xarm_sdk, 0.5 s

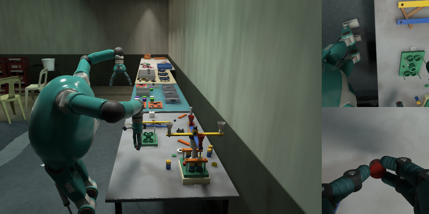R 368 -238 895, 1 0 -100, -6 100 0, 12, tips 0 -14 145, 12 14 146, -12 15 147. L 316 347 1133, 1 -20 -98, 97 -25 6, 126, tips 0 75 145, 12 -74 147, -12 -74 147. Base. Camera 223 -1492 1506, 20 94 -29, 98 -21 1
right.set_servo_cartesian([368.2, -238.1, 895.2, 180.0, 0.3, -176.7])
right.set_gripper_position(79)
right.move_thumb(0.0, -14.3, 144.9)
right.move_index(11.5, 14.3, 146.2)
right.move_middle(-11.5, 14.7, 146.5)
left.set_servo_cartesian([315.8, 347.0, 1132.7, 176.6, 11.0, 74.7])
left.set_gripper_position(850)
left.move_thumb(0.0, 75.1, 145.4)
left.move_index(11.5, -74.1, 146.5)
left.move_middle(-11.5, -74.1, 146.5)
base.move(0.0, 0.0, 0.0)

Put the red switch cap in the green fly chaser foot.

right.set_servo_cartesian([392.1, -125.9, 920.0, 180.1, 0.2, -165.6])
right.set_gripper_position(3)
right.move_thumb(0.0, 0.5, 138.0)
right.move_index(11.5, 2.5, 141.4)
right.move_middle(-11.5, 1.9, 141.6)
left.set_servo_cartesian([315.8, 347.0, 1132.9, 176.5, 11.0, 74.7])
